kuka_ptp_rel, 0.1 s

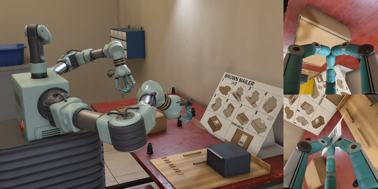R joints 103 80 -93 134 -142 64 42, 512 -321 175, 81 18 -55, -56 -2 -83, 0, tips 0 -8 147, 5 3 147, -6 4 146. L joints 101 51 -84 101 -111 105 79, 517 233 150, 14 -24 -96, 49 86 -14, 3, tips 0 9 133, 8 -5 133, -8 -5 133. Torso joints 184. Base. Camera -215 -1323 604, 45 85 -26, 88 -47 -3

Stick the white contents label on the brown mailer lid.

R: PTP_REL {A1 1.59, A2 -4.53, A3 -0.51, A4 -1.04, A5 1.38, A6 2.25, A7 1.95}
L: PTP_REL {A1 0.06, A2 0.00, A3 0.01, A4 0.01, A5 0.01, A6 0.06, A7 -0.01}
L: GRIP(5.4)
